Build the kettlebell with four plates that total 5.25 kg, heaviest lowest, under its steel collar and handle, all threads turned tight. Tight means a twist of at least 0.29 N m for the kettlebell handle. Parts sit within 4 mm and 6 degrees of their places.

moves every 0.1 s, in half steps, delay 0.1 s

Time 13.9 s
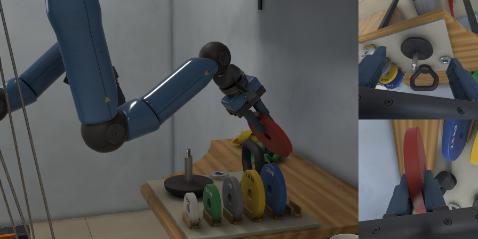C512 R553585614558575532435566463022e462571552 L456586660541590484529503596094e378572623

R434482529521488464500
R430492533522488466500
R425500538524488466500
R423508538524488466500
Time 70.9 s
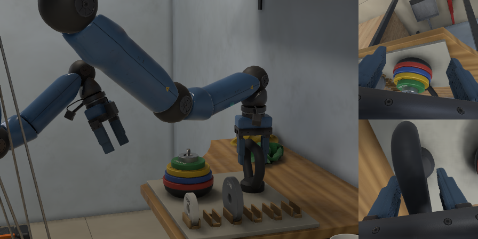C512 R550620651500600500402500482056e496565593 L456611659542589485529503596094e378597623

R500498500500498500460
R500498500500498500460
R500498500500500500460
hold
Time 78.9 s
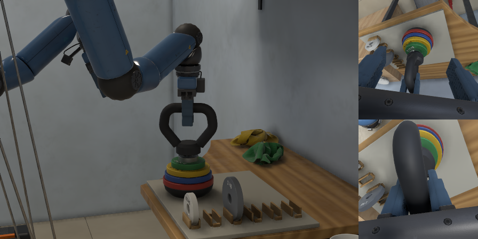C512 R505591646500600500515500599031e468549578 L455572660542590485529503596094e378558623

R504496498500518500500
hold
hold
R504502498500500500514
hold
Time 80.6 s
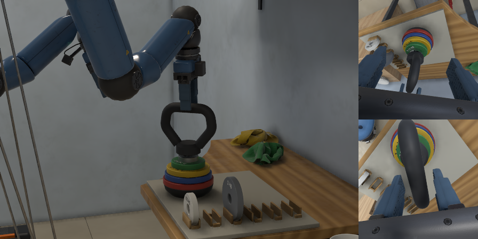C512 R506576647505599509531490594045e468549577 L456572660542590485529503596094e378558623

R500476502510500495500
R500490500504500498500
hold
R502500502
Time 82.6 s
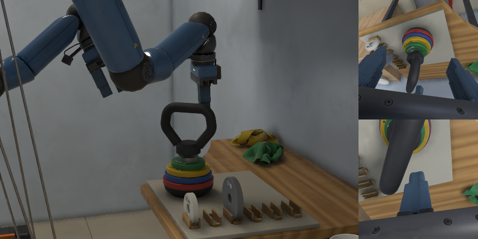C512 R518584650504600507470495595000e474545581 L456572660542590485529503596094e378558623

R495500432498472498500
R477500430498472498500
R453500439498472498500
R437500459498472498500
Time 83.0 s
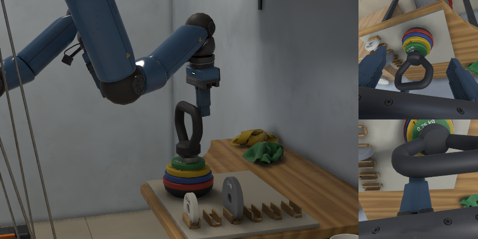C512 R515584638505600507452496588000e470550573 L456572660542590485529503596094e378558623

R427500483498472500500
R427500511500472500500
R432502535500472500500
R448502552498472500500
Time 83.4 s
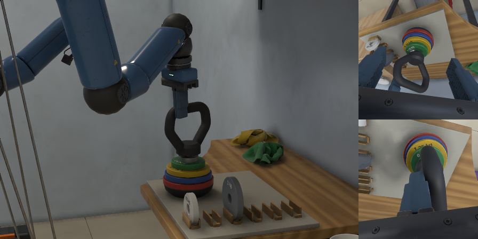C512 R500584636504600507434497575000e462554566 L456571659542590485529503596094e378558623

R467500569498472500500
R493500575500478500500 L500500500
R517500573500488500500
R541500561
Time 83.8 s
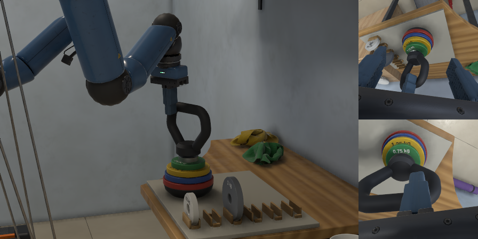C512 R494584650503600507421498562000e462551575 L455572659542590485529503596094e378558623

R560500546502498500500
R570500523
R574498497500500498500
R570498471
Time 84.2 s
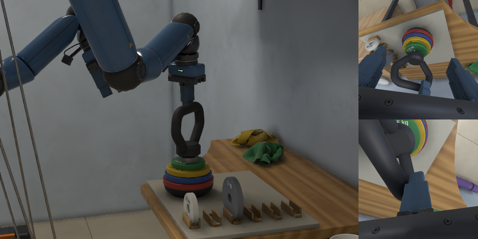C512 R507584659503600507420498560000e470545585 L456572660542590485529503596094e378558623

R561498451
R537502435
R515502425500500498500
R489500427
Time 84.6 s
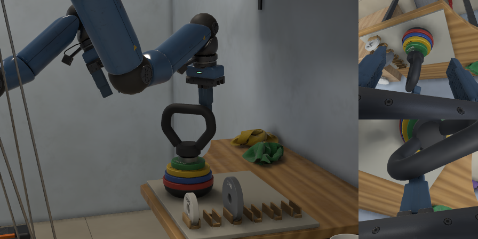C512 R518584647504600507420499561000e474546580 L456572660542590485529503596094e378558623

R465500434
R444500450
R430500469
R425500495500500502500
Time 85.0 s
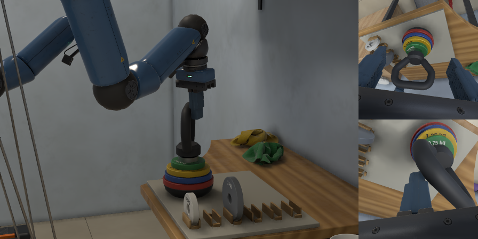C512 R507584634505600507420500561000e464553567 L456572659542590485529503596094e378558623

R429502521
R441502542
R454500560500500502500
R479498572
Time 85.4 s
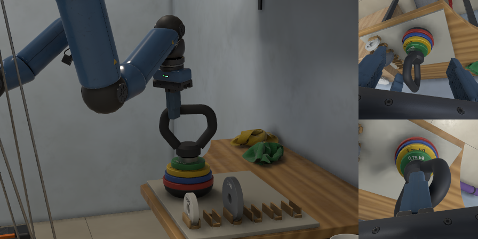C512 R495585640504600507421499561000e461554567 L456572659542590485529503596094e378558623

R504500576
R527500568
R548500557
R565500535
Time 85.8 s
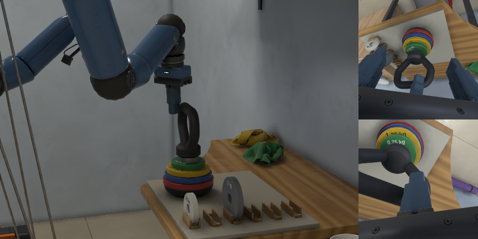C512 R499585657503600507421498561000e466547582 L455572660542590485529503596094e378558623

R573500511
R573500487500500498500
R565500463
R550498444
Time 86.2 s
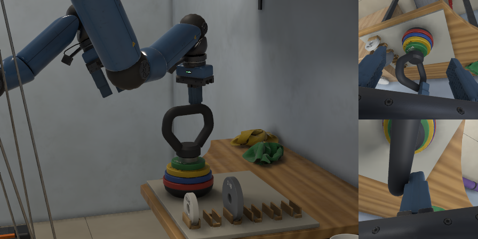C512 R515585655504600507421499561000e473544584 L455572660542590485529503596094e378558623

R529500430
R503500426
R479500427
R461500439
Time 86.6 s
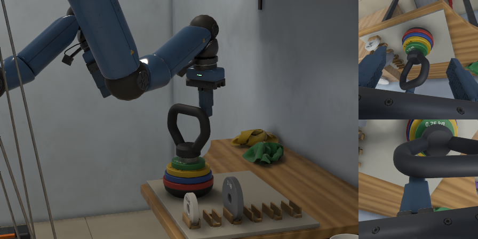C512 R517585640504600507421499561000e470550573 L456572660542590485529503596094e378558623

R453500459
R454500477
R461502491
R480490497502500498500
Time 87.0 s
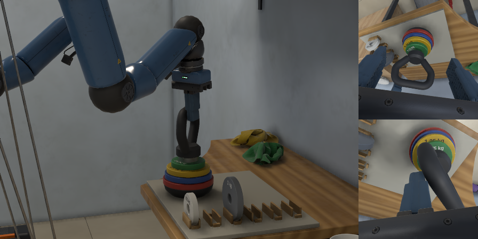C512 R507585633504600507421499561000e464554566 L456572659542590485529503596094e378558623

R504470502504500496500
R516454503510500493500
R514448503513500491500
R506462500512500493500
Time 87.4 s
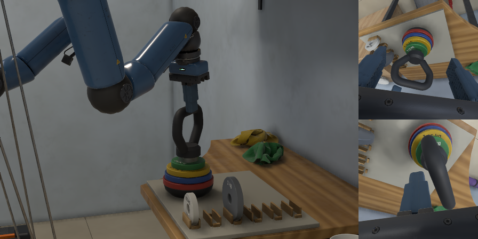C512 R509578634509599512421499561000e464554566 L456572660542590485529503596094e378558623

R502482500
hold
hold
hold
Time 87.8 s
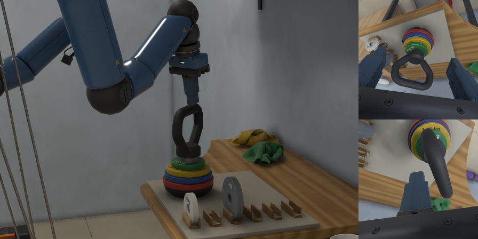C512 R509574634511598516421499561000e464554565 L456572659542590485529503596094e378558623

hold
R499500508500496500540
R495500516498492500540
R494500525496490500540
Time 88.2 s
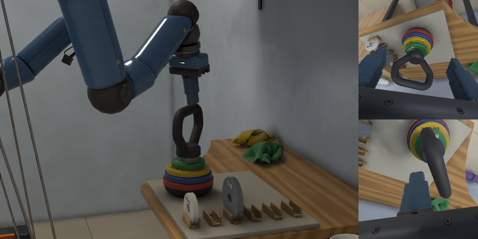C512 R509574636510598516419499558000e464553567 L456572659542590485529503596094e378558623

R492500533496486500540
R493500537496484502540
R493502535496484502533
R492508531494486502500
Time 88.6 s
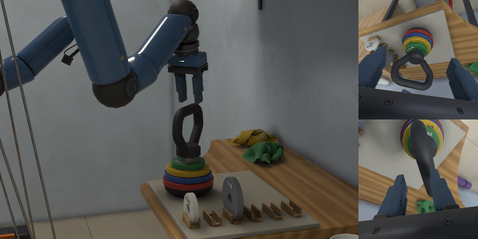C512 R507575642508599514413500550045e466552571 L456572660542590485529503596094e378558623

R494518523490490505500
R495536510486494507500
R496550502483498509500
R498556498486500507500
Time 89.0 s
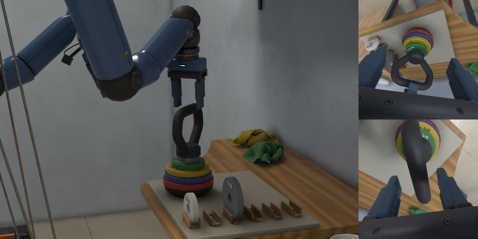C512 R506582646502600503410500544056e468548578 L456572659542590485529503596094e378558623

R500552498494500504500
R500542496498500502500
R500528498
R498514500
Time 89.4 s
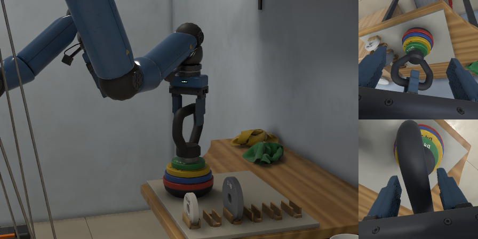C512 R506591646499600500410500544056e468549578 L456572660542590485529503596094e378558623

R498504500
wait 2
R500498500500500500460
R500498500500500500460
R500500500500500500460
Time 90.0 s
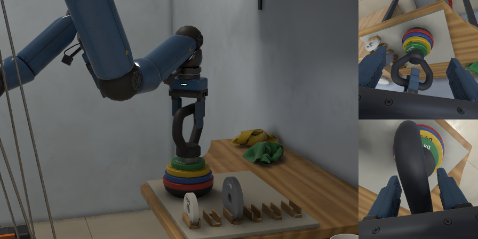C512 R506593646500600500410500544056e468549577 L456572660542590485529503596094e378558623

R500500498
R500498498500500500460
hold
R502498498
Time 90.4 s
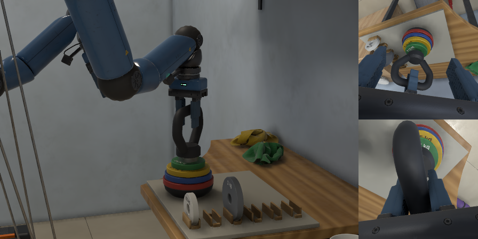C512 R505593646499600500410500544031e468549577 L455572660542590485529503596094e378558623

hold
hold
hold
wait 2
R502498498500536500500
